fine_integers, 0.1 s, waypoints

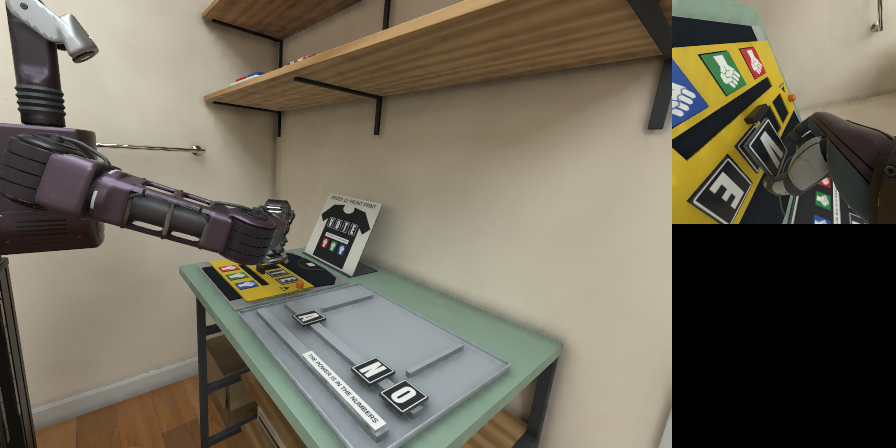R 555 61 873, 44 3 -90, -7 100 0, 28, tips 13 12 105, 12 66 105, 6 38 53, -8 36 47, -18 35 42. Camera 180 -808 1186, 53 82 -21, 84 -53 6
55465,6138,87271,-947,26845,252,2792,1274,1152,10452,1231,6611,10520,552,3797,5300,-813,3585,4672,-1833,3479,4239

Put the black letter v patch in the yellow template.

55886,11756,87323,-750,26788,134,1233,1368,2360,10254,1339,5466,10353,554,3801,5294,-818,3602,4644,-1777,3388,4323
